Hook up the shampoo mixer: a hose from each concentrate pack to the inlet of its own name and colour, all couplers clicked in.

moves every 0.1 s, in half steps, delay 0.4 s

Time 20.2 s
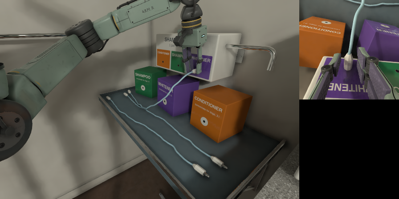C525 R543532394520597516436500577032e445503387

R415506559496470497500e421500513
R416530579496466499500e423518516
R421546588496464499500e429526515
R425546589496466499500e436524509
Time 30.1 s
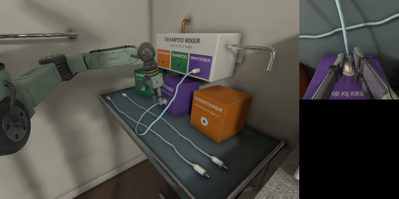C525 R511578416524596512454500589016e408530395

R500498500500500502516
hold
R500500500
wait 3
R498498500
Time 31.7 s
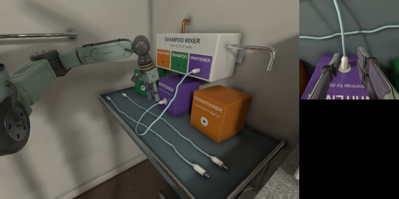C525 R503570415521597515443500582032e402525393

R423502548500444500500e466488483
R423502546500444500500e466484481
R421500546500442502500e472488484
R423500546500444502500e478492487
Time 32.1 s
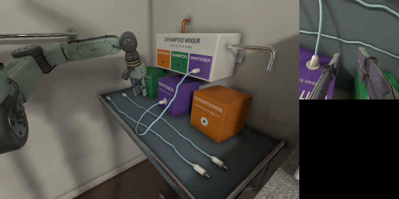C525 R484567425513596523412500548032e389522388

R423502546500446500500e480490487
R421502546500444500500
R421502546500444502500
R423504546500444502500
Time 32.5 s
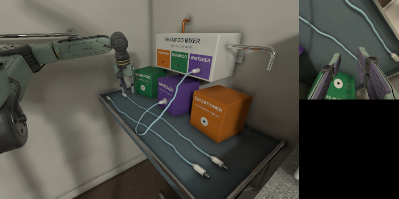C525 R469568433504597526401501513032e383520385

R425510544502446500500e493496495
R441528534502456500500
R458544525500468500500
R480544513500484500500
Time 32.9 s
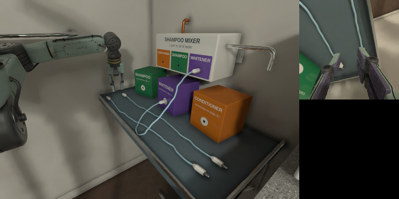C525 R453568443493597524404500472032e379519383

R493534505
R500516500
R500506500
hold
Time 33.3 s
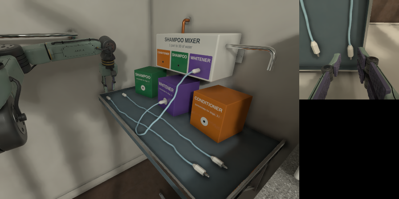C525 R440574451485597521419500442032e378521382

hold
R497510504500498500500
R495522507
R497532508e502508502
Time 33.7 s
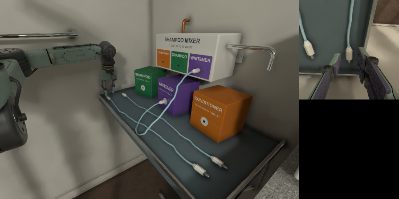C525 R439578452485597521420500440032e377523382

R497536508
R497534506
R500530502
R500522500
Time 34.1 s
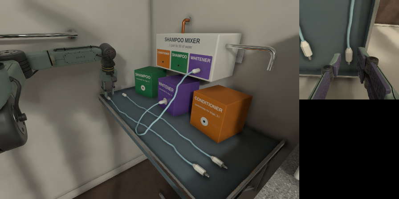C525 R438582453485597521420500439032e378525383

R500514500
hold
hold
R500504500500500500467
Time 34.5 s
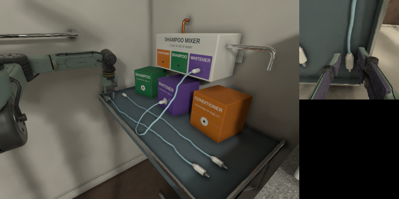C525 R438588454485597521420500439032e378527383

hold
hold
hold
hold
hold
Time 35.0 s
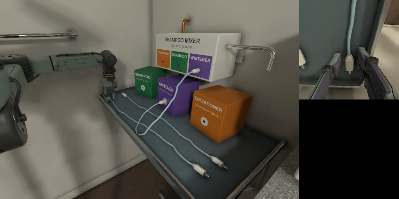C525 R438589453484597520421500439029e378528383

hold
hold
hold
hold
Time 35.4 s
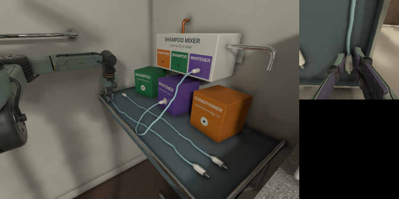C525 R438589453484597520420500439017e378528383

R504486499
R508470497500502500500
R519460495500518500500
R533462494500536500500e506480501
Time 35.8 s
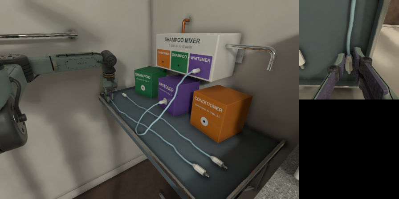C525 R438589453484597520420500439016e378528383

R543470498500550500500e506484501
R547482498500556500500e506496503
R549492499500558500500e507502505
R551494499500558500500
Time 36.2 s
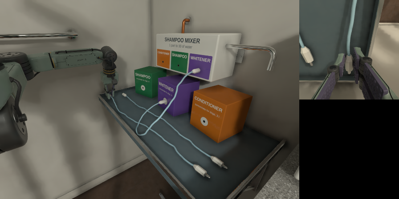C525 R441583453487597522415500447016e378526383

R550494501500558500500
R550494501500558500500
R551494499500558500500e515506508
R551494499500558498500e519506511
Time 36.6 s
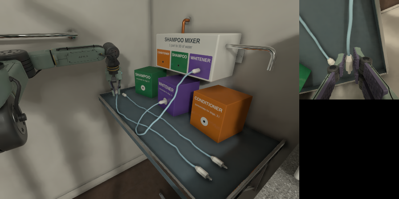C525 R451579452496597525401500485016e379524384

R548494501500558498500e519508511
R550496503500556500500
R549498509500546500500
R548498517500534500500
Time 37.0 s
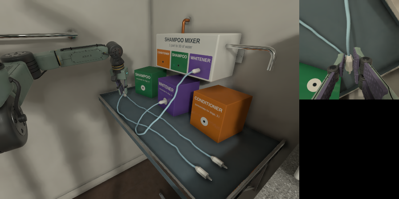C525 R463578452508597524406500533016e384527386

R538500519500520500500
R526502520
R513502512
hold
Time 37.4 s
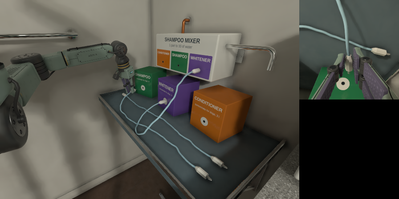C525 R472577454516597520421500561016e388528389

hold
hold
hold
R505500509
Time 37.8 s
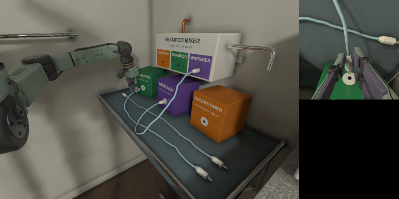C525 R477577457517597519425500566016e395529391

R508500515
R512500516
R514500514502502500500
R514500516e520492505
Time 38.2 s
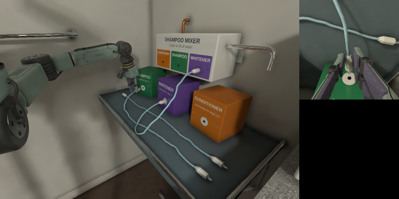C525 R477577457517597519424500565016e395529391

R514500516502500498500
R514498516
R514500518
R514500516
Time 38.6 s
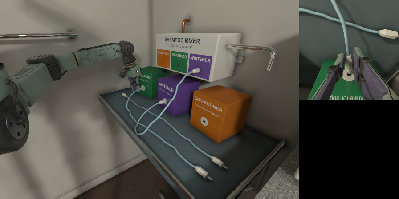C525 R480578461517597519425500566016e400529393

R512500516
R512500516
R510500514505500497500
hold
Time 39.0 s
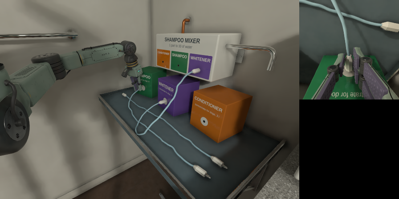C525 R482577463517597519425500566016e404529394

hold
hold
R503500505502498498500
R500500500
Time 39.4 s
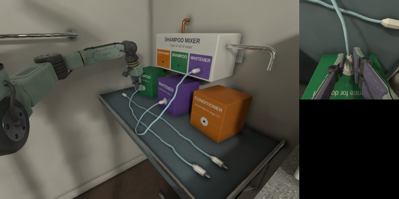C525 R483577464517597519425500566016e405529394

R498500498
R499500496500500500500
hold
hold
hold
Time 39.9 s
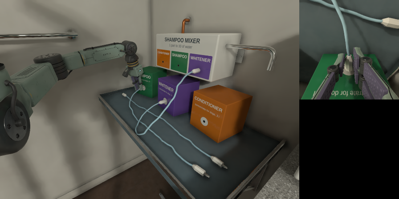C525 R483577464517596520425500566016e404529394

R498500498
R500500500498500500516
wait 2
R502500500
hold
R500500500
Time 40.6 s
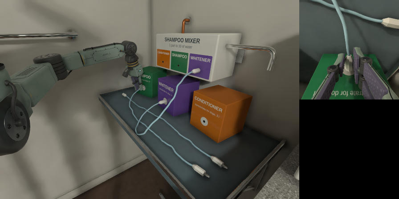C525 R483577464518596520425500566019e404530394

R498498498
R493486491
R489470480502502500500
R488446458502510500500e467470489
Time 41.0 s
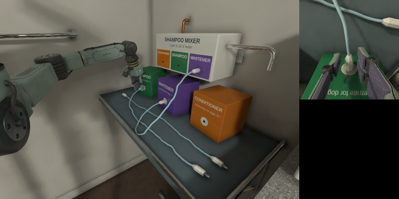C525 R483577464518597519425501566032e405530394

R495430435500522500500e462462485
R512426415498530502500e474462486
R527432405498534502500e485470490
R538438402498534500500e495472493
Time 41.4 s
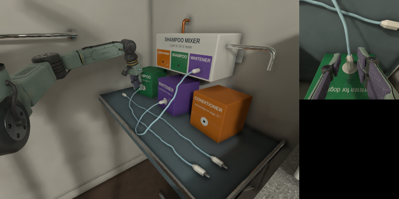C525 R482573461518596520426500567032e400526392

R542438399498536500500e501472494
R544438397500536500500e508474497
R544440399498536500500e514474498
R544438399498536500500
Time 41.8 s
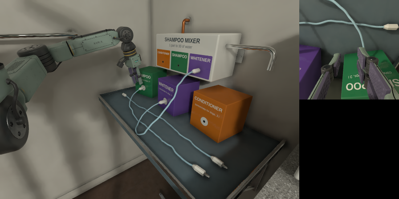C525 R485558443521596516442499581032e395519390

R542440401498534502500
R544440399498536500500e534472501
R544442401498536500500e536470499
R542440399498536500500e542470500
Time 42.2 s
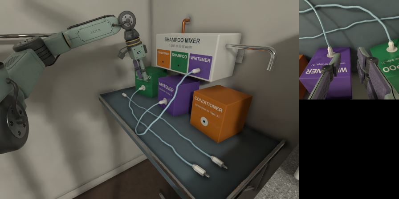C525 R493546424524596511462499592032e397515389

R542444399498534500500e548472501
R545454395500534500500e553474499
R547466391500536500500e557478500
R547490389498536500500e558490502
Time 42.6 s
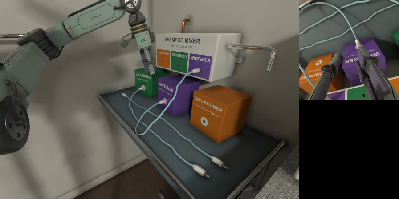C525 R503532400526597503490499600032e406507389

R545516391498534500500e558502504
R542548403498534500500e551518509
R539574410498536500500e549532513
R533590422498534500500e546544514
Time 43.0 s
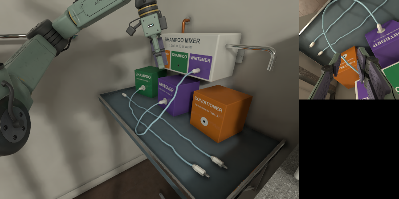C525 R511523380526597498512499599032e414503389

R530594429500534500500e544548514
R530598429500534500500e547550512
R530598429498534500500e552548507
R527598433498534500500
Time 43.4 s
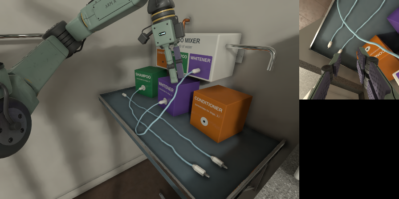C525 R520532359524597491538500593032e426505390

R525598439500534498500
R521594450500528498500e540552501
R515584468500520500500e528540500
R506564485500510500500
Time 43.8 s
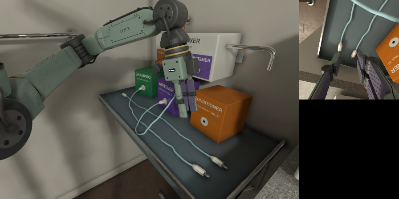C525 R528555341520597484562500578032e439518393

R501540496
R500518500
hold
hold
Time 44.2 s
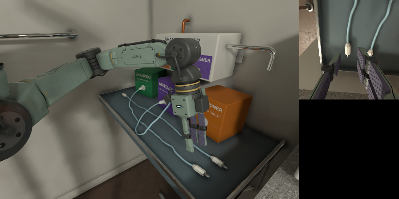C525 R532575332516597481576500565032e446527393

hold
R503510496
R505520493
R505532491
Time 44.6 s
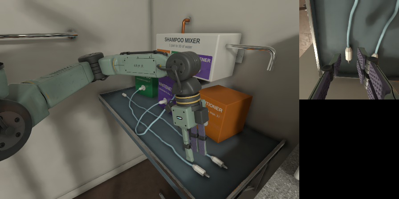C525 R532578332517597481576500565032e446529393

R505538493
R505534497e500514502
R502530498e498508502
R500520500
R500512500
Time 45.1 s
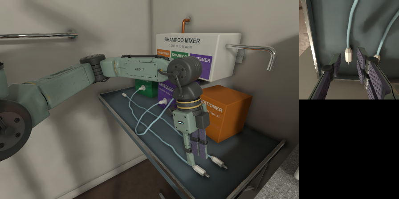C525 R533582331517597481576500565032e448531393

hold
hold
R500504500498500500467
hold
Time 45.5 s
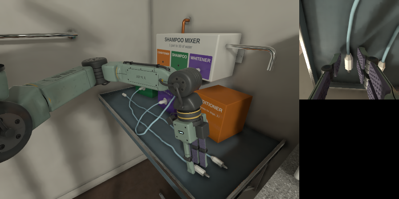C525 R533589330517597481576500565032e448533393

hold
hold
R498504498
hold
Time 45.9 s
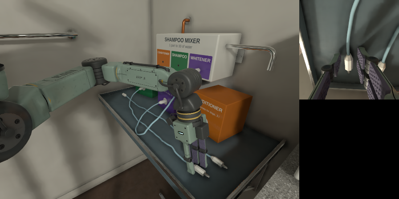C525 R533589330517597481576499565030e448534393

hold
hold
hold
hold
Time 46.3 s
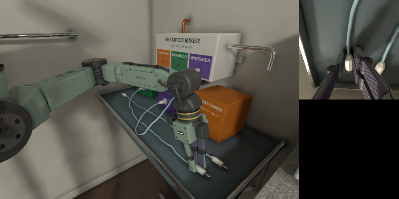C525 R533589330518597481576499565017e448534393

R496486499
R493464505500498502500
R492430517500484500500
R488404531500470500500e469440502
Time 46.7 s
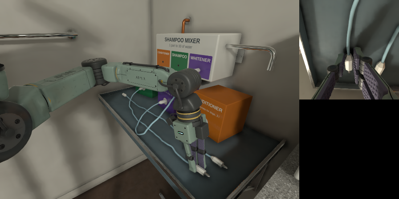C525 R533589330518597481576499565016e448534393

R486392544500460500500
R486392555500456500500
R485392565500452500500e452438495
R485394569500452502500e455436492
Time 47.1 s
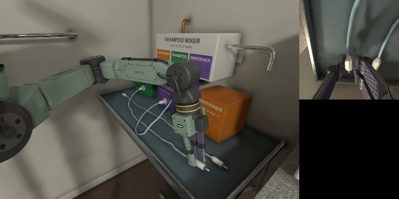C525 R532581332518597481573500569016e446530393

R485396569500454502500e459440488
R487398569500454500500e464438483
R486402571500454500500
R483404576500454500500e480462487
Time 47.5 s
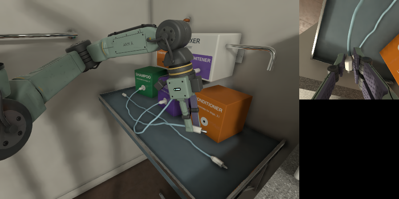C525 R529558343524596488547499588016e437517393

R480420588502454500500e485484494
R478440604502452500500e478486495
R475474612500454500500e468490496
R473500621500452500500e464496497
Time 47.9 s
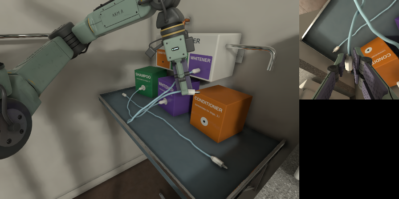C525 R525533360526596497510501599016e427502389

R473526623502452500500e467506502
R478538616502456500500e475510505
R488540603502462500500e489516507
R502536587502472500500e505514505
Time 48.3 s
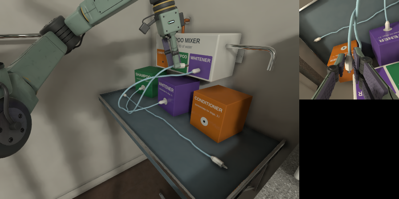C525 R521523379526596505480501598016e423501388

R514524560502484500500e518508504
R520510531e522502503
R514504512
hold
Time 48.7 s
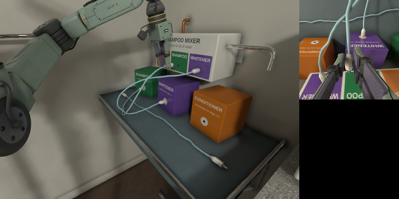C525 R516530406522597513447501585016e419504390

hold
hold
hold
hold
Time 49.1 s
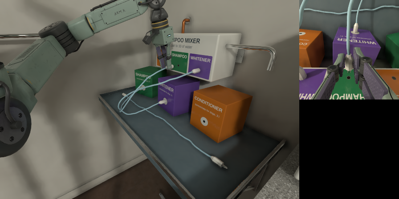C525 R519532412521597515443500582016e422504390

hold
R509500505
R517500510500502500500
R518502513
R516500512
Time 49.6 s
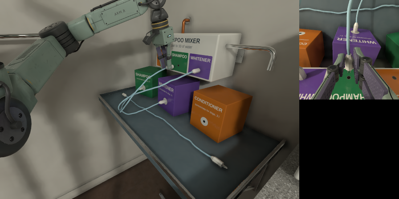C525 R519532412522596515444500583016e422504390

R516500512
R516500512
R518500513
R520500513502500498500
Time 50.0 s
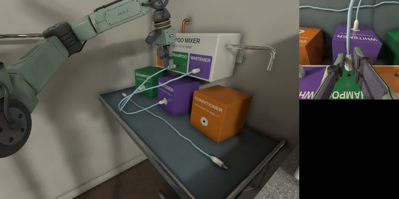C525 R522532414522597515444500583016e425505390

R522500515503500496500
R524500517503498494500
R528500518
R526500518
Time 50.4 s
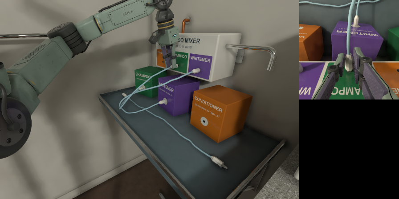C525 R525532417521597514445500583016e430505390

R528502518e506496497
R526502518507500491500
hold
hold
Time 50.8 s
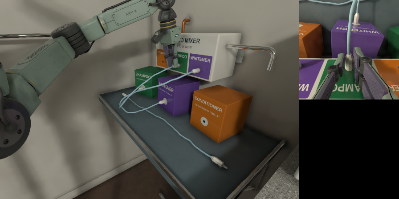C525 R527532418520597513444500583016e432505390

R513502510505502493500
R502502502
R498502498503502494500
R496502497
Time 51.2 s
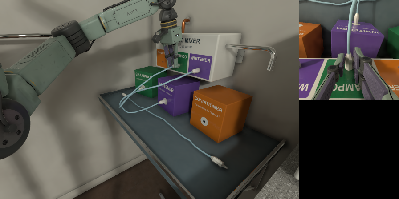C525 R527532418520597513444500583016e433504389

hold
R498500498500500500500
hold
hold
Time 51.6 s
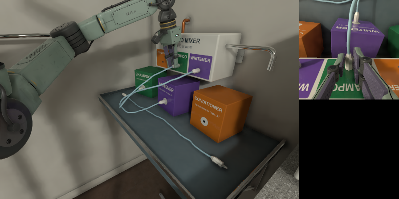C525 R527532418522596515444500583016e431504390

R500500498
R500500500500500502516
R502500500
hold
hold
